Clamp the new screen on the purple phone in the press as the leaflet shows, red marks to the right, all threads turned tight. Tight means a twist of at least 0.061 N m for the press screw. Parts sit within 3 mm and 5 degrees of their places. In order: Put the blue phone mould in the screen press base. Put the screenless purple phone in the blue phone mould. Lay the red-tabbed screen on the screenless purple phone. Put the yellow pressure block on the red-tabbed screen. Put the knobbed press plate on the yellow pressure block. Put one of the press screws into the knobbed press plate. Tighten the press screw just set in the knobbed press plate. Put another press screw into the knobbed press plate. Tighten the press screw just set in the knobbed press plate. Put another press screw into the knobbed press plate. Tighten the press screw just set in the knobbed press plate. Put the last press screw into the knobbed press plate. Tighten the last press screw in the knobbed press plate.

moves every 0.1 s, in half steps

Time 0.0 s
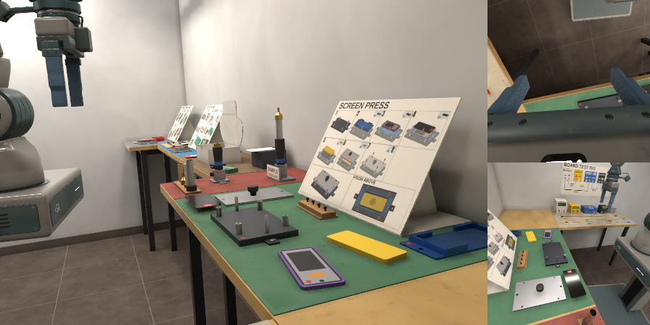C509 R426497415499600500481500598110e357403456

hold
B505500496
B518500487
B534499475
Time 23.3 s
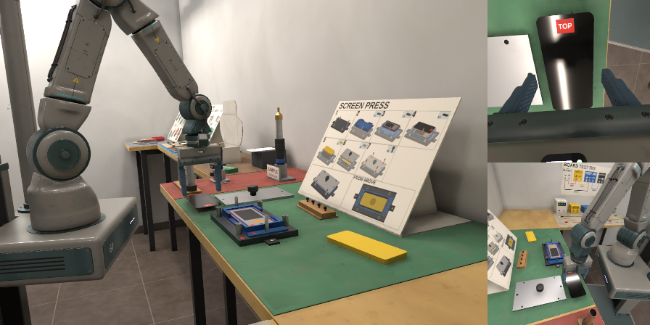C509 R467561515500600499406500465087e423432485

hold
hold
R499512498500502500500
R499522498
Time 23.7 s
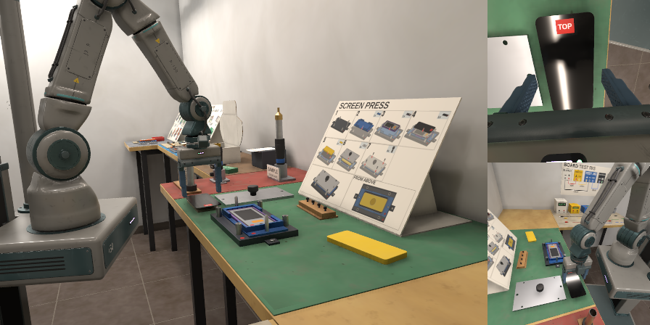C509 R467562515500600500406500466087e424432485

R500522500
R500516500
hold
R500502500
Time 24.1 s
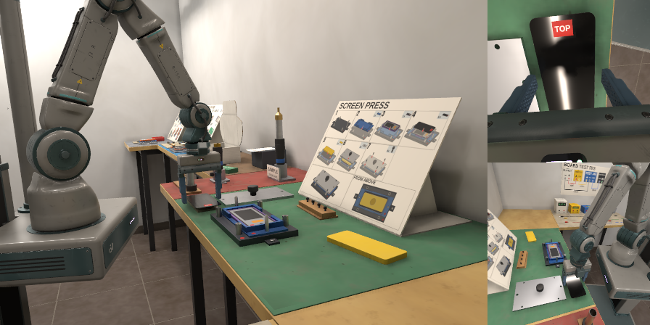C509 R467566515500600500406500466087e426433487

hold
hold
R500500500500500500481
hold
hold
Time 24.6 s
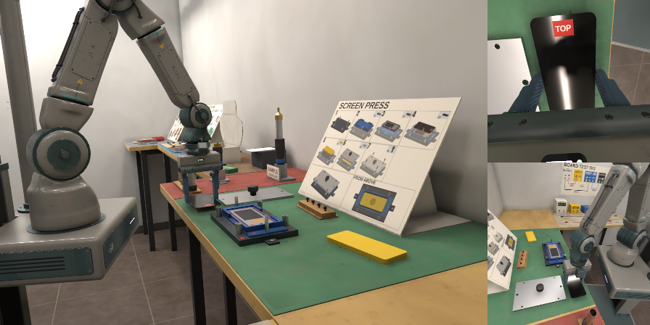C509 R467566515500600500406500466070e426433487

hold
R500492500500500500496
R500480500
R503458495
R510432487
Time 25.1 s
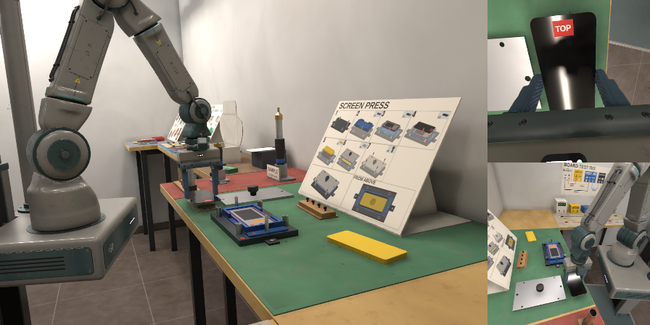C509 R467561514500600500406500466070e423432485

R521426469
R534442444
R549466426
R556486415
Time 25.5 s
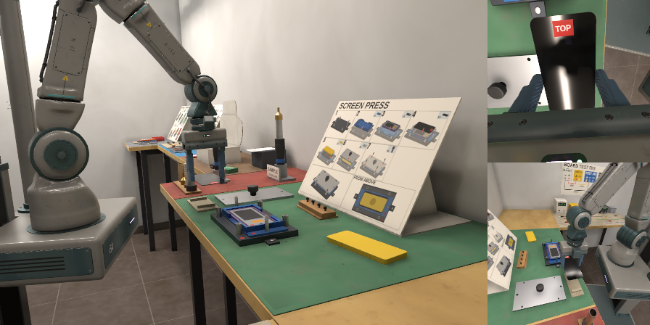C509 R473549506500600500406500466070e417428476

R558496411
R558498411
R558500411e530508495
R558500411
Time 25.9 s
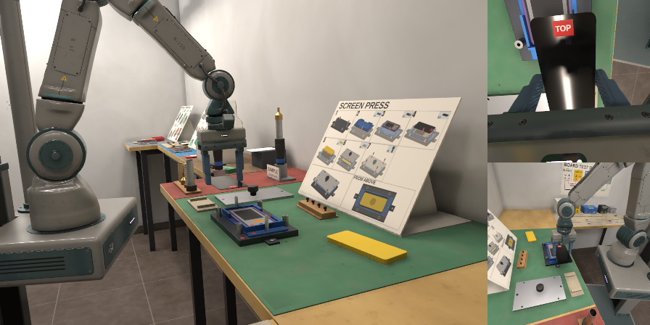C509 R486548484499600500406500466070e422430473

R556504415499498498500
R553512415
R545526430
R530538453
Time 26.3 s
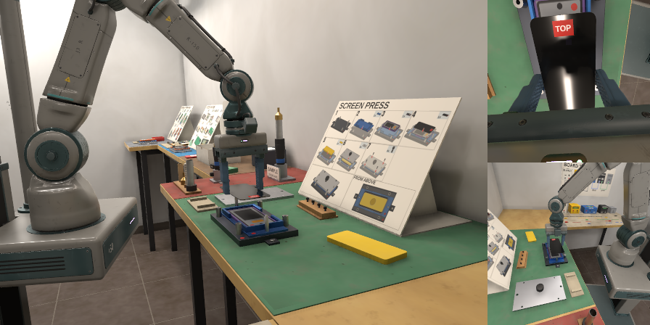C509 R497551466500600500406500465070e432433471

R517540474
R506530489
R502518499500500500500
hold
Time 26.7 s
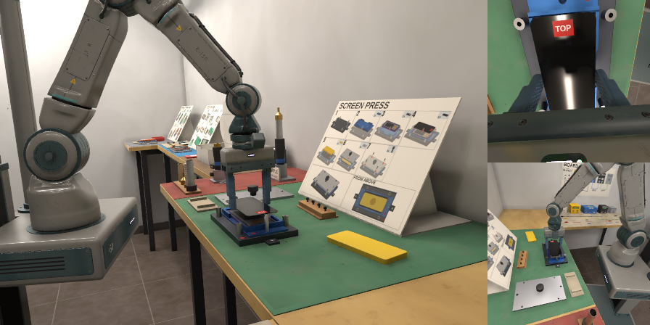C509 R500557462500600500406500465070e438436470

hold
hold
R500506500
R500512500502502499500
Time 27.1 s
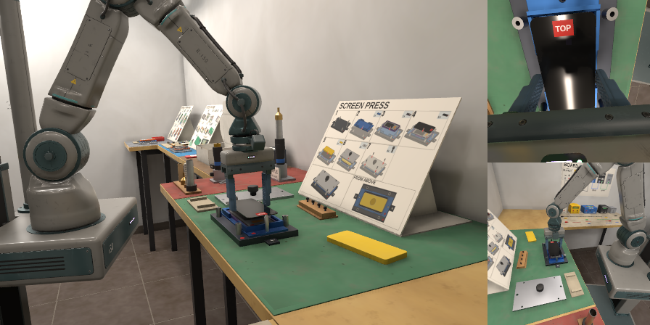C509 R500559463500600500406500465070e439436470

R499518498
R499522498
R500518500
R500510500
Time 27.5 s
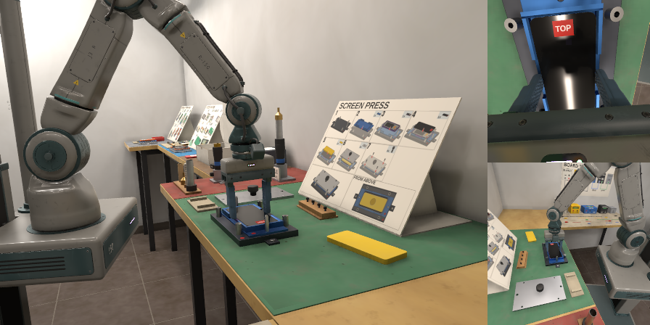C509 R500563462500600500406500466070e441437470

R500504500
hold
hold
hold
R500500500500500500515
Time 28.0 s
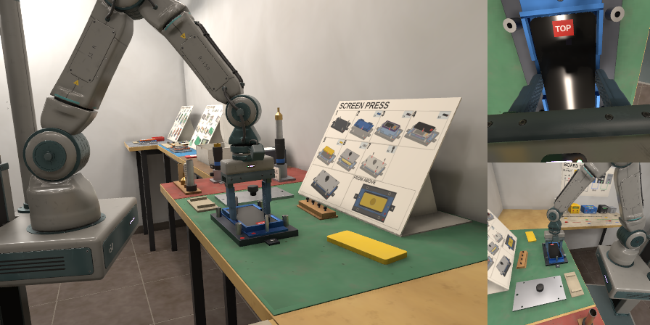C509 R500563462500600500406500466070e442438470

hold
hold
hold
R500492500
R500478500
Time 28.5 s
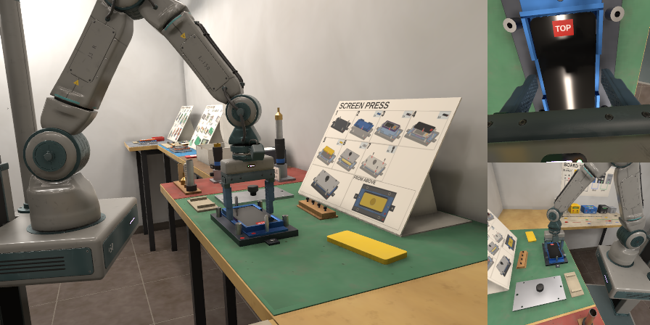C509 R500562463500600500406500466085e442437470

R509462492
R526448481500498500500
R545452464500496500500
R566470448500494500500
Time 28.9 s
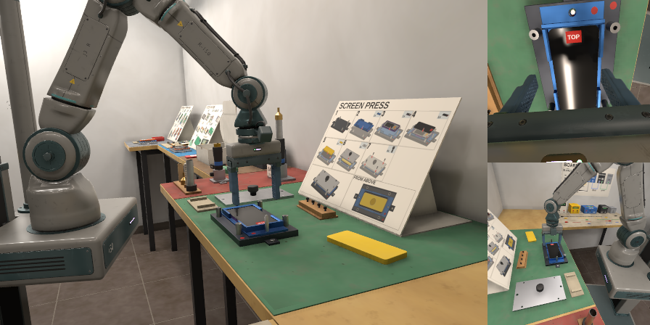C509 R503554460501600500406501465085e439436468

R581488438500492500500
R587498436500492500500e564538482
R586500434500492500500
R586500434500492500500
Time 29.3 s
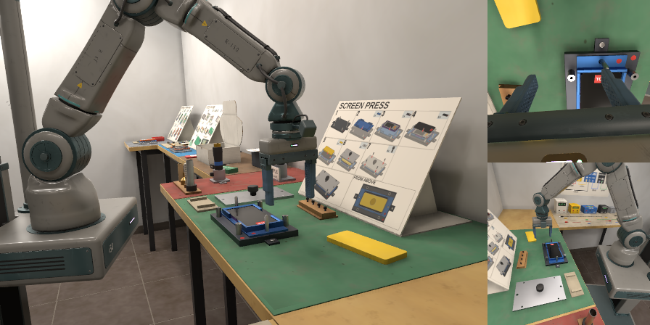C509 R523551444500600500409500459085e452444463

R584500432499492498500
R584500435499492498500
R582508439500492500500
R580520439500492500500
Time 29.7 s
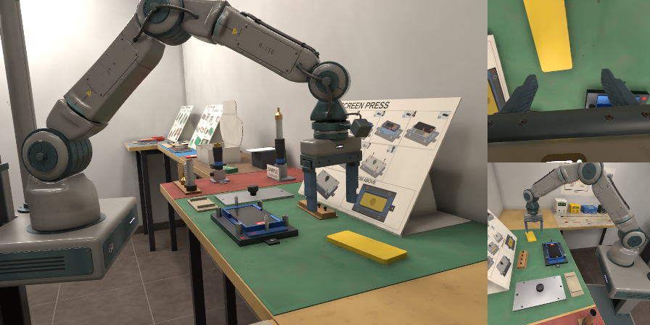C509 R541552430499600500411499454085e465456455

R565534449499494498500
R541546468499496498500
R519544486
R507534496
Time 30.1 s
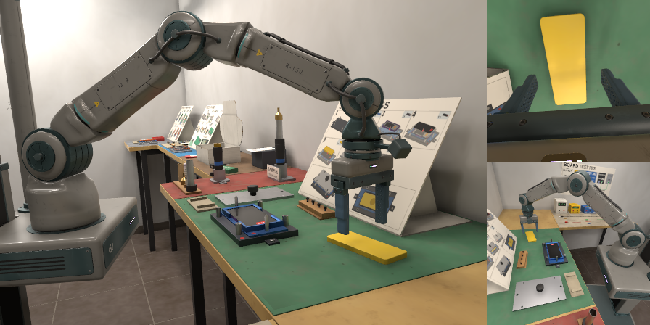C509 R551559422499600500413499451085e474469449

R502518499
R500508500
hold
hold
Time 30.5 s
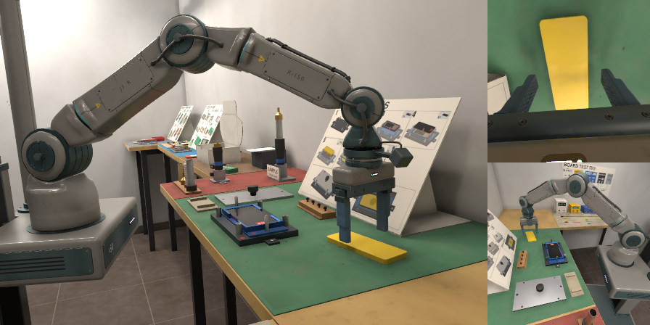C509 R551563422499600500413499451085e475470449

hold
R500506500500500500489
R500514500
R500522500
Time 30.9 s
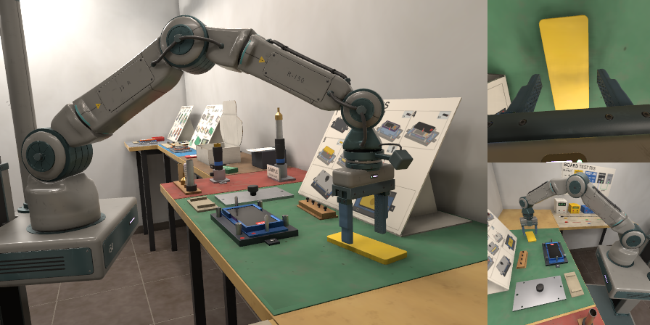C509 R551565422499600500413499451074e475470449

R500522500
R500518500
R500512500
hold
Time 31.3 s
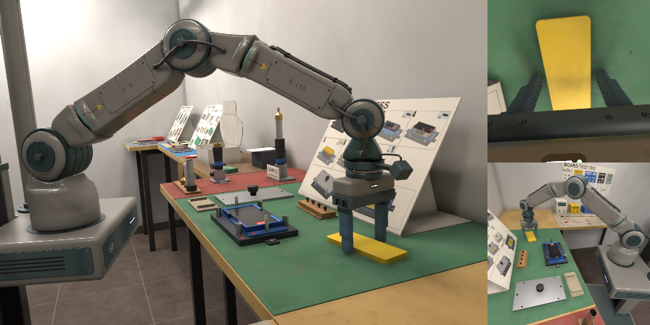C509 R551568422499600500413499451074e476472449

hold
hold
R500500500500500500478
hold
hold
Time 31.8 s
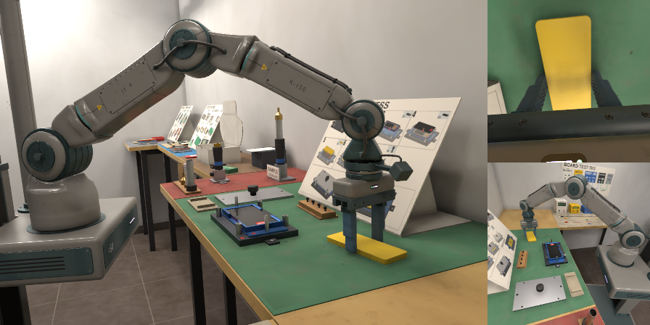C509 R551569422499600500413499451057e476472449

hold
R500492500
R500480500500500500493
R498458501500500500504e489482512
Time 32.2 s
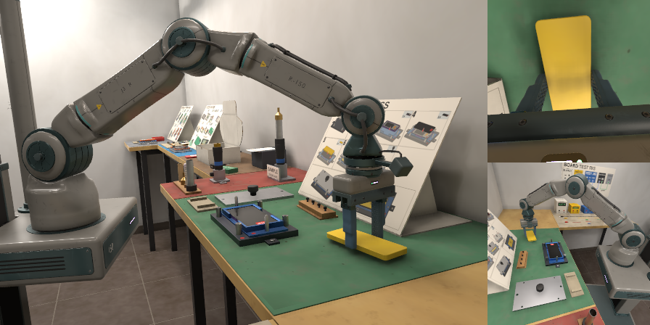C509 R551566422499600500413499451058e476471449

R494432502
R483420514500502500500
R464424526500506500500
R444444543500508500500
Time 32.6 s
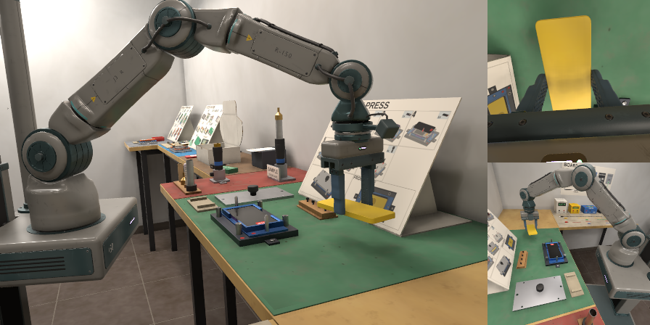C509 R546550426500600500412500453058e469462452

R429468556500506500500
R420486561498506501500
R419496562500506503500
R419498562501506502500
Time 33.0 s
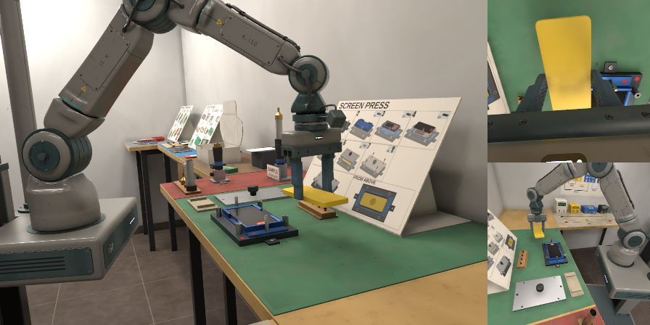C509 R529547440500600499410499457058e456447460

R419500562500506500500
R418498561500508500500
R419498562501508502500
R422504559501506502500e446470526
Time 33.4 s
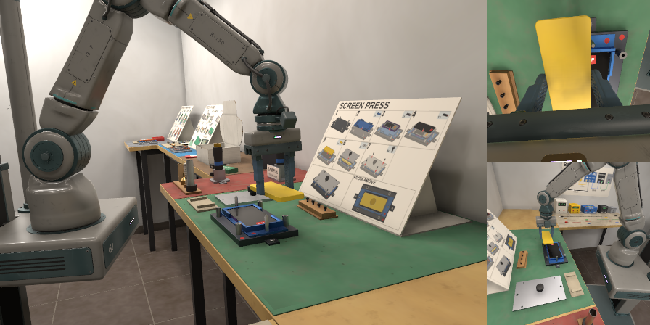C509 R511547453500600500407500463058e442438466

R426514556501506502500
R440526547
R460538530498502501500
R479538515498502501500
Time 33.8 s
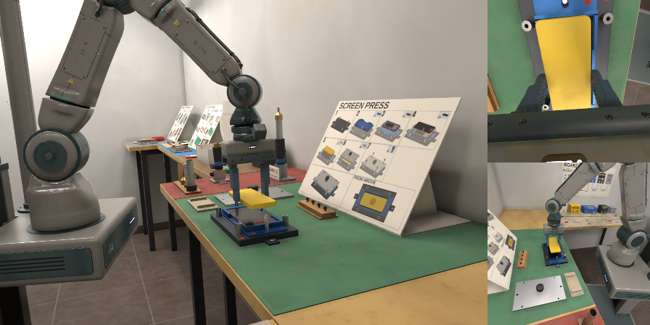C509 R501553462500600499406500465058e436434470

R492528507
R498514501
R500506500
hold
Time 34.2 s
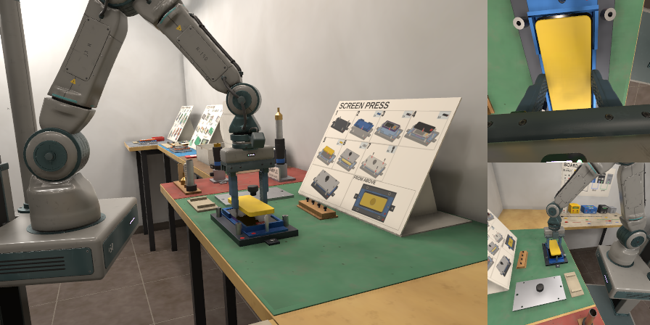C509 R500557462499600499406499465058e438436470

hold
R500504500502500499500
R500512500
R500518500
R500520500
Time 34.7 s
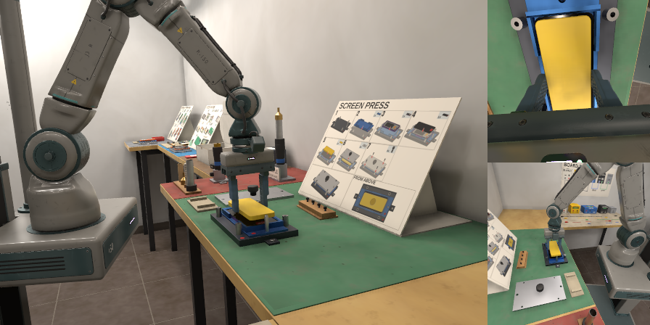C509 R500559462500600500406500465058e440436470

R500516500
R500512500
hold
hold
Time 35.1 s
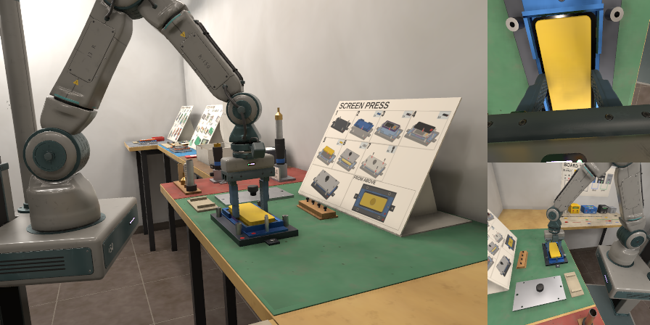C509 R500562463500600500406500465058e441437470

R500502500500502500512
hold
hold
hold
R499496498
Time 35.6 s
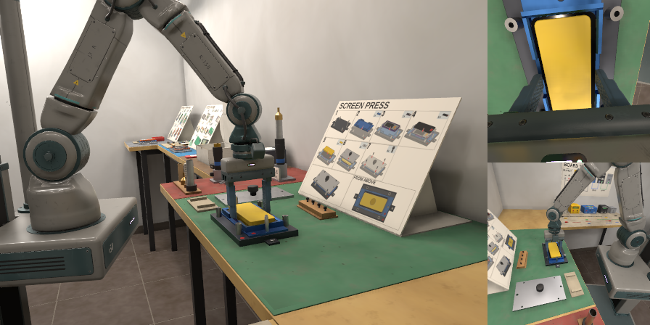C509 R500562463500600500406500466070e442437470

R500484500
R500470503500502500500
R501458520500512500500
R501454538500526500500
